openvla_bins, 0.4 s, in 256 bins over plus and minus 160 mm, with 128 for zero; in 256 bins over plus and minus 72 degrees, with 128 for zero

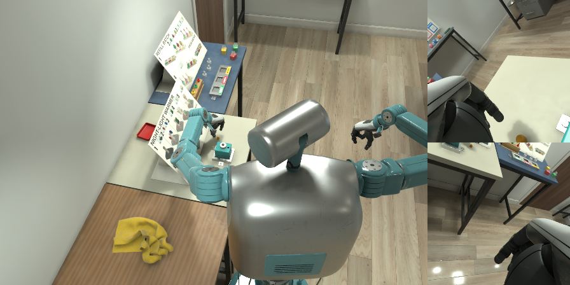R 619 6 1542, 11 78 62, -55 -47 69, 25, tips 15 19 124, 15 75 126, 6 43 74. L 19 -53 1809, 5 64 77, -61 63 -48, 23, tips 15 -20 124, 15 -73 126, 6 -43 74. Base. Camera 1419, -6 -63 -77

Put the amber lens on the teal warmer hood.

128 128 128 128 128 128 64 128 128 128 128 128 128 128 128 128 129 142 146 128 128 128 62 128 128 128 128 128 128 128 128 128 128 128 128
